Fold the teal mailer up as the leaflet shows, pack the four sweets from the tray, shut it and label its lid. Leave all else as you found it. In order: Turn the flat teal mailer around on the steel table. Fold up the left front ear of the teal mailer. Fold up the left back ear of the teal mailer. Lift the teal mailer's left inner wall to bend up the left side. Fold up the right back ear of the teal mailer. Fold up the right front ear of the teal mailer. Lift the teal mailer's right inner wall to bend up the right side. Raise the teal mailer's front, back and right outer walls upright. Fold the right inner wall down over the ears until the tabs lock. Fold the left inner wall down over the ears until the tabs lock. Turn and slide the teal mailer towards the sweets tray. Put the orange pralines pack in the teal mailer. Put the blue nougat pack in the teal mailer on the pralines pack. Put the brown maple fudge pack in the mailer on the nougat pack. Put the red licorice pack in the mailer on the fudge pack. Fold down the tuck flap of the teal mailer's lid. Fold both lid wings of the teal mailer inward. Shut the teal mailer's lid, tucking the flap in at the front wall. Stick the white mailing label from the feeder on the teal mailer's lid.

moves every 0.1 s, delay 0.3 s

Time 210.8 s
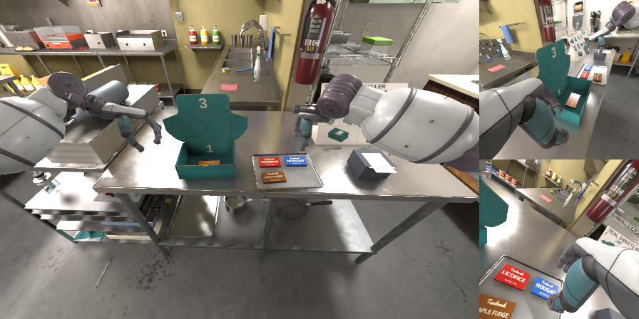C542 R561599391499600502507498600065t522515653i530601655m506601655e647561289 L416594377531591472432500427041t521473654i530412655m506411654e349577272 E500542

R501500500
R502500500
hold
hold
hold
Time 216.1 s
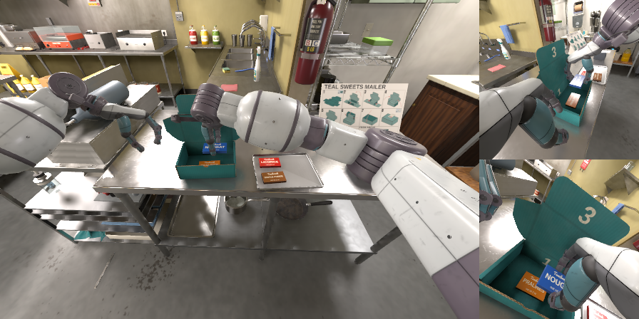C542 R471606388501600501494499600049t521519653i530589654m505589655e583568329 L417595377531591472432500427041t521473654i529412655m506411654e350577273 E500542

R502535502
R501526500
R500514500
hold
hold
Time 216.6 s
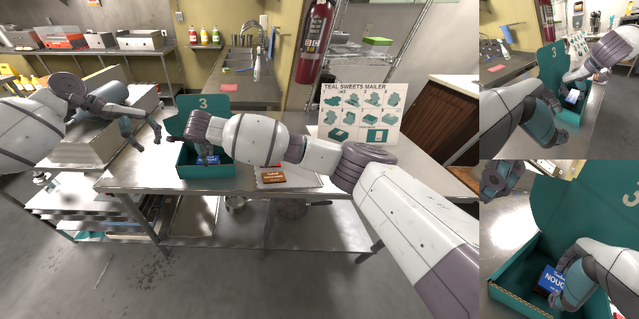C542 R464626390500600501494499600049t521519653i530589654m505589655e576578328 L417595377531591472432500427041t521473654i530412655m506411654e350577272 E500542

hold
Rt500506499i500497499m500498499
Rt499500500i500499500m500499500
Rt500499500i500501500m500501500
hold
Rt501500500i500501500m500501500
Rt500499500i500501500m500501500
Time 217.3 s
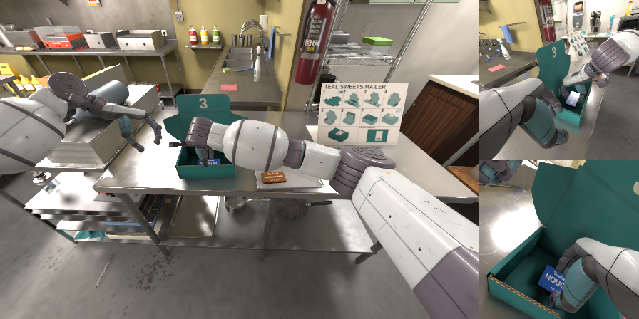C542 R464629391500600501494499600051t521518653i530589655m505589655e577580327 L417595377531591472432500427041t521473654i529412655m506411654e350577272 E500542

Rt500496500i500505500m500506500
Rt500493500i500511500m500512500
Rt500495500i500509500m500510500
Rt500499500
Rt500502500m501501499
Rt500503500
Rt500503500
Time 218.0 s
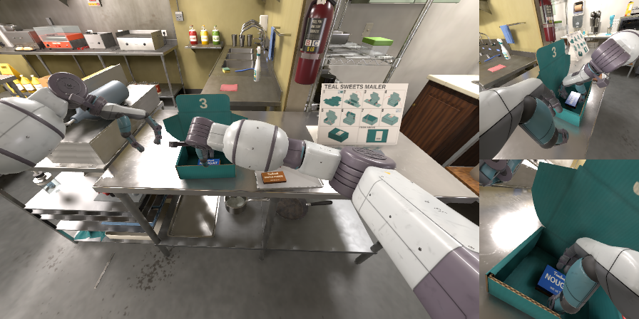C542 R464629391500600501494499600068t521511653i530600655m505601655e577580327 L417595377531591472432500427041t521473654i530412655m506411654e350577272 E500542

hold
R500487499
R500465499e501482506
R503447496e504473507
R509444491e509472506
R522456486e522480500
R538475482500499499500e538490493
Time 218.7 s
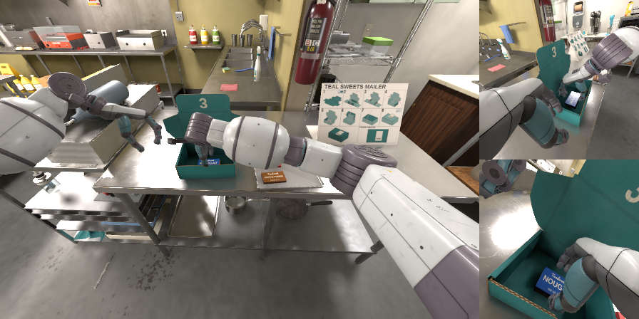C542 R464623390500600501494499600066t521515653i530601655m506601654e577577328 L417595377531591472432500427041t521473654i529412655m506411654e350577272 E500542

R551488481e550496486
R556495480499499500500e555499481
R557496480499499500500e555499477
R556497480e554498474
R555496480499499500500e553497472
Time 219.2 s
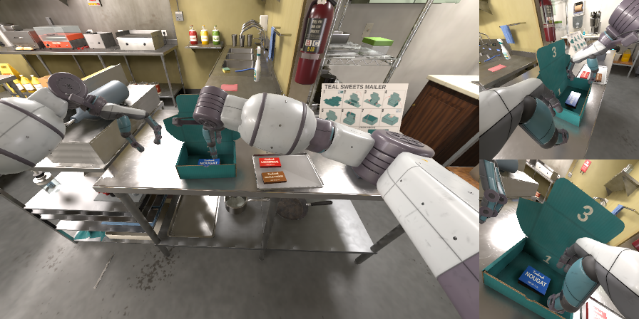C542 R479604383500600502493498600066t521515653i530601655m506601654e592568327 L417595377531591472432500427041t521473654i529412655m506411654e350578272 E500542

R555496480499498500500e552496469
R556498480e551495465
R556496481e550492462
R556497480499499499500e548492460
R556497480e547491457
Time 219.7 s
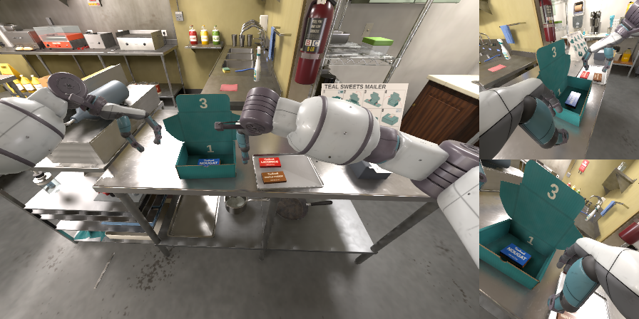C542 R507602373499600502491498600066t521515653i530601655m506601654e620567313 L417595377531591472432500427041t521473654i529412655m506411654e350578272 E500542

R543497484499499500500
R522498492
hold
hold
hold
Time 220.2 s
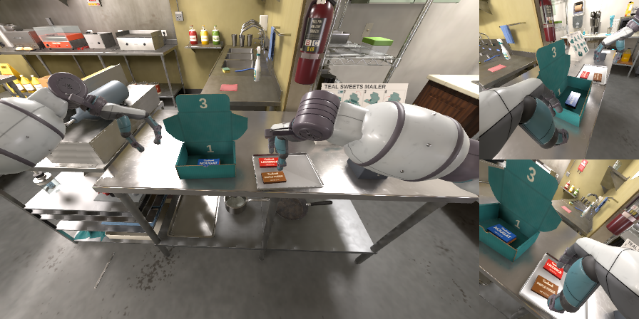C542 R534599364500600503489497599066t521515653i530601655m506601654e644563293 L416595377531591472432500427041t521473654i530412655m506411654e350577272 E500542

hold
R500519509
R498539517
R496551521e491521503
R496549521e491519503
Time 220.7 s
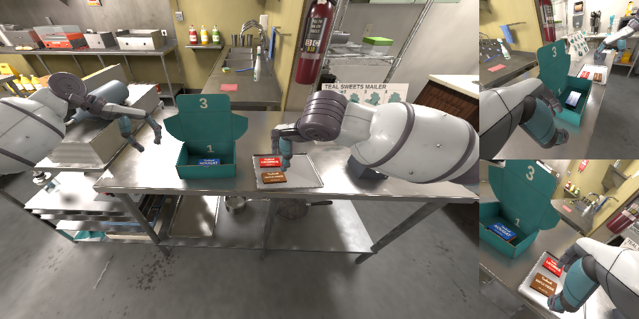C542 R536600363500600502489498599066t521515653i530601655m506601654e645563291 L417595377531591472432500427041t521473654i529412655m506411654e350577272 E500542

R497546515e493519501
R499543508e495519498
R500534503e497515497
R500525501e498511497
R499515499
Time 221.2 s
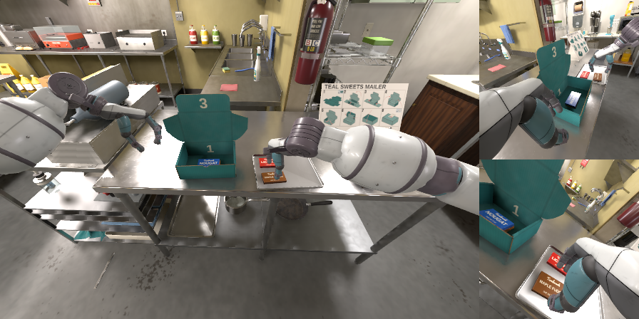C542 R534622372500600501489499599066t521515653i530601655m506601654e641572292 L417595377531591472432500427041t521473654i529412655m506411654e350577272 E500542

R500505500
hold
Rt501500500
Rt501502500i500498500m500499500
R500503500t501505500i500495500m500496500
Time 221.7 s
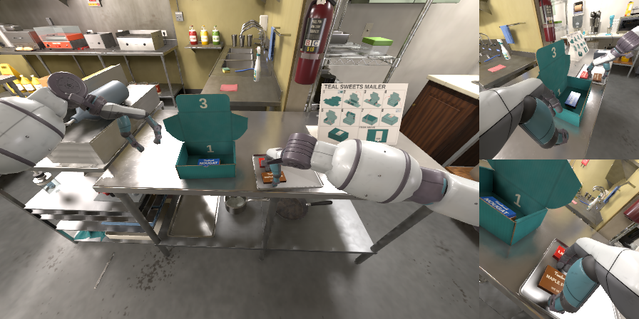C542 R534632373500600501489499599066t520515653i530601655m506601654e640577292 L417595377531591472432500427041t521473654i530412655m506411654e350577273 E500542

R500502500
Rt501505500i500495500m500495500
Ri500495500m500496500
Rt501505500i500495500m500496500
Ri500495500m500496500
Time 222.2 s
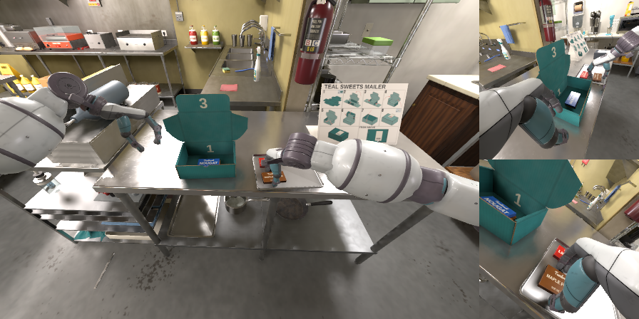C542 R534632373500600500489499599061t520516653i530597655m506598654e640577292 L417595377531591472432500427041t521473654i529412655m506411654e350577273 E500542

Rt501505500i500495500m500496500
Rt501501500i500499500m500496500
Rm499496500
Rm499496500
Rt501505500i500496499m500501500
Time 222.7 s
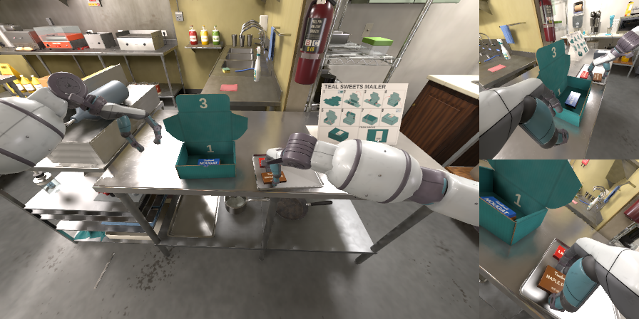C542 R534632373500600501489499599053t521518653i530590655m506592654e640577292 L417595377531591472432500427041t521473654i529412655m506411654e350577273 E500542

R500498500t501510500i500494499m501500500
R499479501t501513499i500492499m501499499
R497457502m500497499
R489444503t500512499i499491499m500495499e493477516
R479446503500501499500e485478524
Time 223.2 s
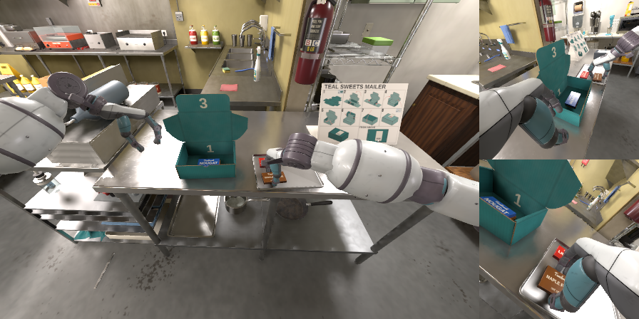C542 R534632373500600501489499599052t521518653i530589654m506591654e640577292 L417595377531591472432500427041t521473654i530412655m506411654e350577272 E500542

R467454507m500496499e474484532
R458466510e465490536
R450481512500501500500e457496537
R446491513500501500500e452500536
R444499513500501500500e449503534
